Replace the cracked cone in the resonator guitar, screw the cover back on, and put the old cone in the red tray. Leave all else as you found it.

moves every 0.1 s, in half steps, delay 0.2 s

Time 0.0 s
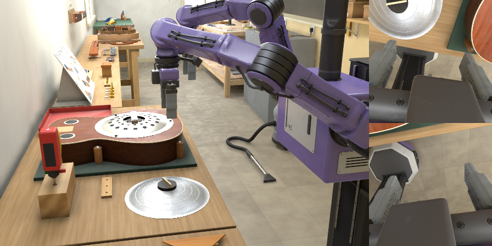C519 R504585628500600500482500598094e563520569 L488589525500600500482500598094e548546468

hold
R500496500 L500496500
R500484500e500484500 L500484500e500484500
R500466500e500466500 L500468500e500466500
R500448500e500450500 L502448499e500450500
R502434499e503444501 L502434499e502442504
R502432499e504442503 L502432499e502440504
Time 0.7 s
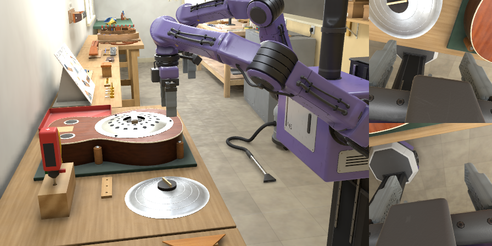C519 R504582628500600500482500598094e563516569 L488586526500600500482500598094e548542468

R502436499e503442501 L500436500e502442504
R500442500e501442502 L500442500e501442502
R500446500e500444500 L500446500e500444500
R500446500e500444500 L500446500e500444500
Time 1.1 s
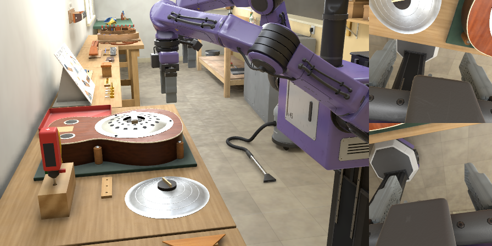C519 R504571628500600500482500598094e563507569 L488575525500600500482500598094e548532469

R500446500e500444500 L500446500e500446500
R500444500e500444500 L500444500e500446500
R500450500e497446499 L500450500e498448496
R500464500e496452497 L500464500e497454495
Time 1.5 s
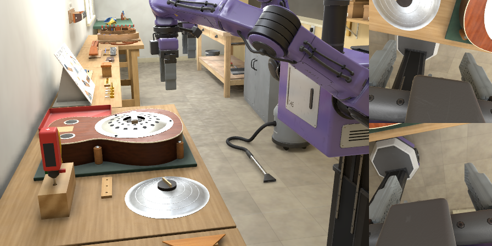C519 R504562628500600500482500598094e563498569 L488566525500600500482500598094e548523469

hold
hold
hold
hold
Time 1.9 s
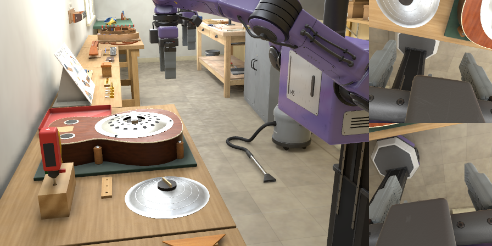C519 R504557628500600500482500598094e563492569 L488561526500600500482500598094e548517468

hold
hold
hold
Re516490517
Re525484530
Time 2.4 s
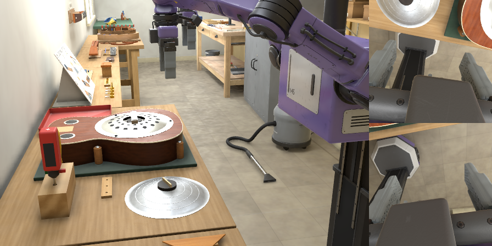C519 R504557628500600500482500598094e563492569 L488560525500600500482500598094e548517468

hold
hold
hold
hold
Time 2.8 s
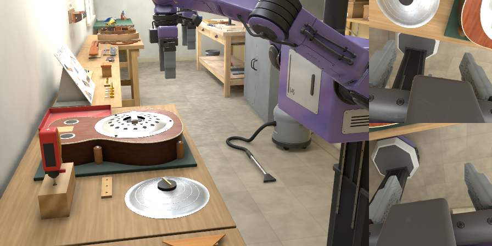C519 R504557628500600500482500598094e566490572 L488560525500600500482500598094e548517468

hold
B500500498
B500500491
B500500481
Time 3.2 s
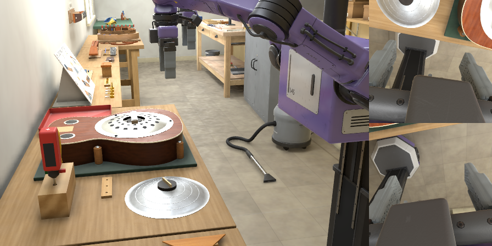C519 R504557628500600500482500598094e566490572 L488560525500600500482500598094e548517468

B500500470
R502500504 L500500504 B500500461
B500500452
B500500444
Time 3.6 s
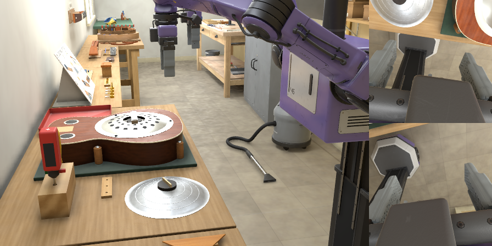C519 R512557636500600500489500599094e569490576 L488560535500600500489500599094e544517473

B500500436
R503498501 L503498501 B500500429
B500500424
R504500503 L502498504 B500500420
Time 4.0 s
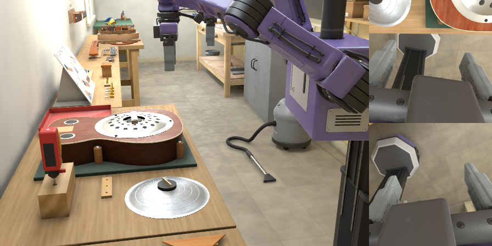C519 R528557650500600500504500600094e575490581 L490561554500600500504500600094e537517483

B500500416
B500500414
B500500413
B500500414
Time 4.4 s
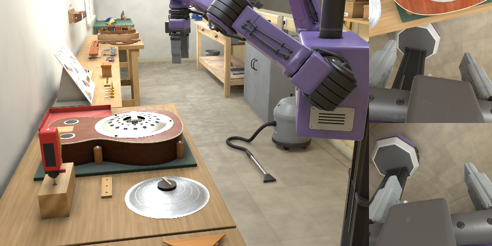C519 R558557667500600500527500596094e587490589 L498560582500600500527500596094e528517502

B500500415
B500500418
B500500422
B500500427
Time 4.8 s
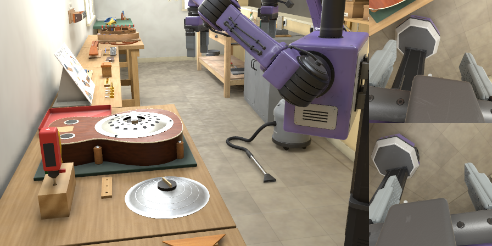C519 R597557677500600500552500585094e606490595 L516560612500600500552500585094e523517529

R499498498 B500500434
B500500441
L498500496 B500500449
R497498499 B500500458
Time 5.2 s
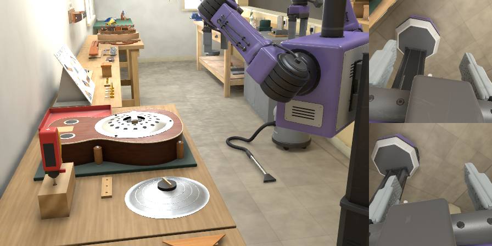C519 R625557678500600500567500574094e618490595 L534560629500600500567500574094e524517547

B500500468
B500500478
R496500500 L496500497 B500500487
R495500498
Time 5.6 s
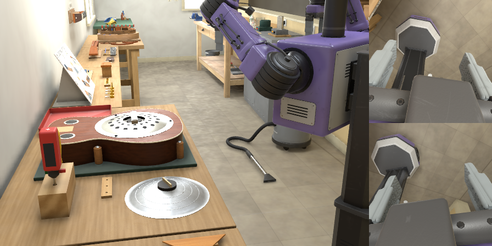C519 R639557677500600500574500567094e623490595 L543560636500600500574500567094e526517554

hold
hold
hold
hold
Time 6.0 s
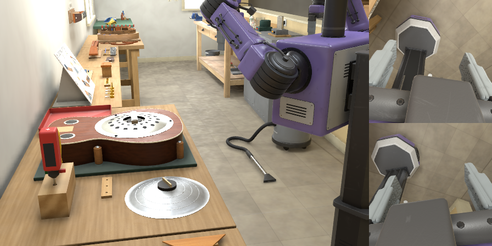C519 R640557676500600500575500566094e625490594 L544560637500600500575500566094e526517556

hold
B502500500
B509500499
B519500498
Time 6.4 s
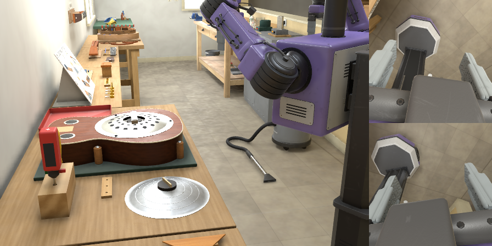C519 R640557676500600500575500566094e624490594 L544560637500600500575500566094e526517556

B530500498
B540500497
B549500496
B557500496
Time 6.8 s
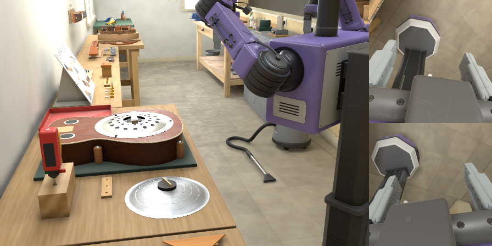C519 R634556684500600500575500566094e618490603 L538560645500600500575500566094e519517565

B563500496
B568500495
B571499494
B573499494
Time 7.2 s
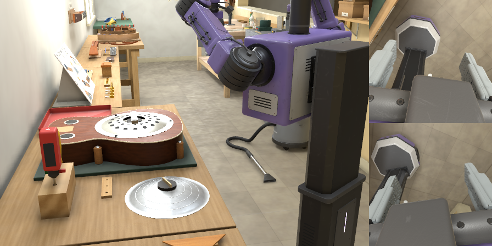C519 R621557700500600500576500565094e606490616 L525560662500600500576500565094e507517579

B573500496
B571500497
B568500495
B564500494
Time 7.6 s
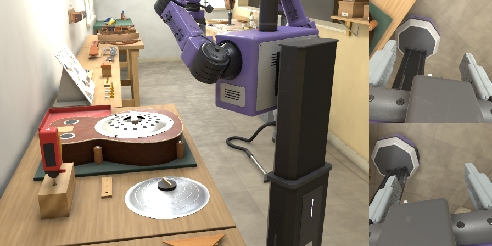C519 R604557723500600500577500564094e588490638 L507561686500600500577500564094e489517603

B558500496
B550500496
B541500497
B531500498
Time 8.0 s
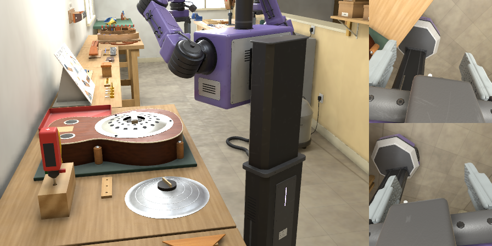C519 R588557744500600500578500563094e569490662 L490561709500600500578500563094e469517628

B521500498
B511500499
hold
hold
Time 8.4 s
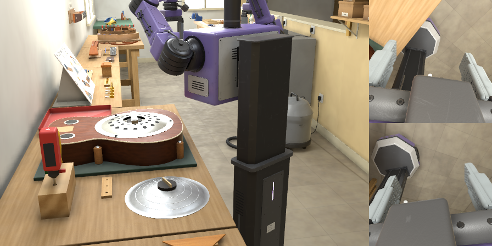C519 R583557751500600500578500563094e564490669 L485561717500600500578500563094e464517635

hold
hold
hold
hold
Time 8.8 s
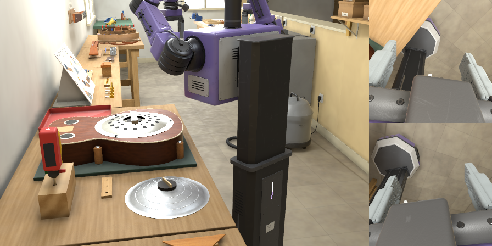C519 R583557750500600500578500563094e564490670 L486560716500600500578500563094e463517636

hold
hold
hold
B500500503
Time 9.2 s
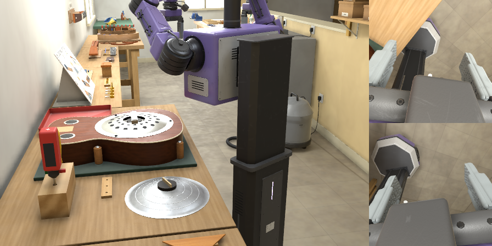C519 R583557751500600500578500563094e564490670 L485560716500600500578500563094e463517636

B500500510
B500500520
R497500499 B500500531
L496500497 B500500540
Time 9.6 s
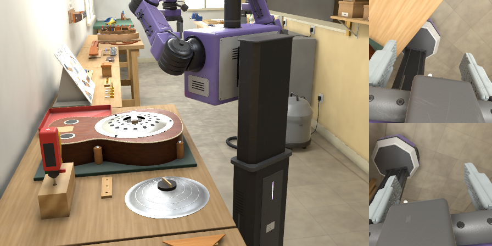C519 R581557751500600500577500564094e563490670 L484560715500600500577500564094e463517635

R495498498 B500500549
L496500497 B500500557
B500500565
B500500571
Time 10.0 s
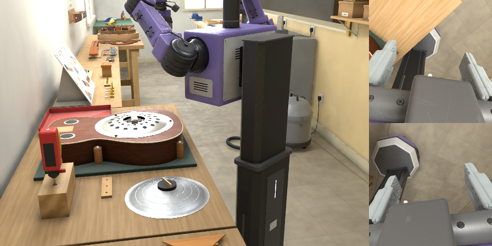C519 R563557754500600500569500573094e556490671 L471560707500600500569500573094e461517626

B500500576
R499500498 L498498496 B500500580
R499500498 B500500583
R499500498 B500500586
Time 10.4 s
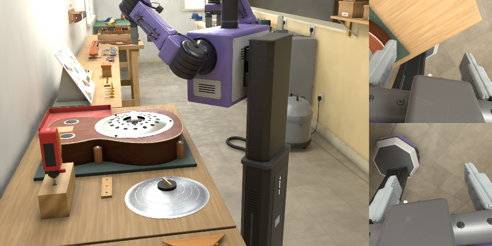C519 R529557753500600500550500587094e540490670 L450561685500600500550500587094e459517602

B500500587
B500500587
B500500586
B500500584
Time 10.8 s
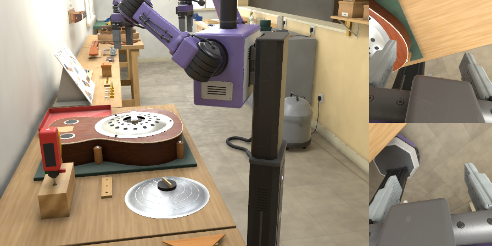C519 R498557745500600500531500595094e529490667 L436560662500600500531500595094e461517585

B500500580
B500500575
B500500569
L501500502 B500500562
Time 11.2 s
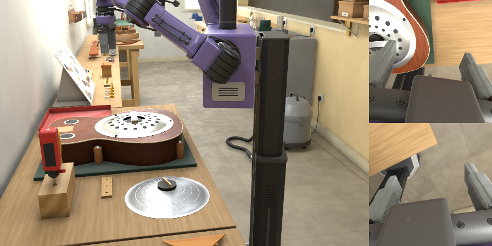C519 R468557728500600500508500600094e515490660 L426560633500600500508500600094e469517565

B500500554
B500500546
R502500504 B500500537
L501500502 B500500528
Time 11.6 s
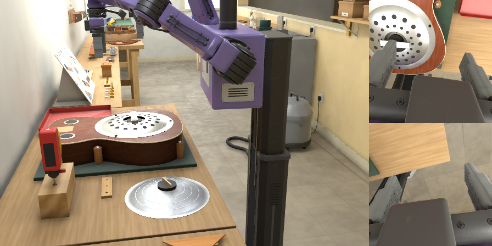C519 R448557712500600500490500600094e506490653 L424560612500600500490500600094e478517551

L502500504 B500500518
R502500504 B500500508
hold
hold
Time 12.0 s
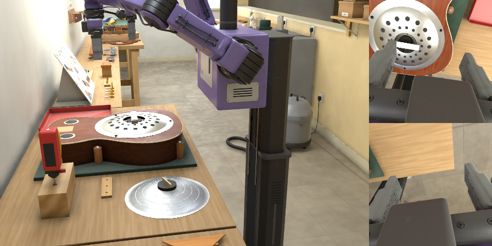C519 R441557705500600500483500599094e503490649 L424560603500600500483500599094e483517545

R500502500 B500500500
R499506494499500498500
R496518484497498495500
R494534472493496490500e488502511
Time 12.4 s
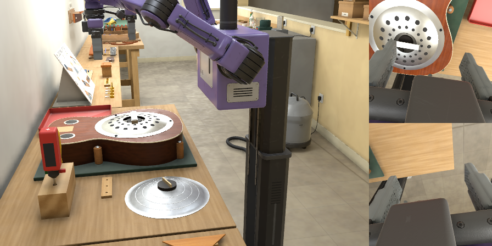C519 R441557705500600500483500599094e503490649 L424560603500600500483500599094e483517545

R492552459490494485500e484502520
R491570444485492481500e480502526
R493584427481490476500e473504530
R499594408479486473500e467506536
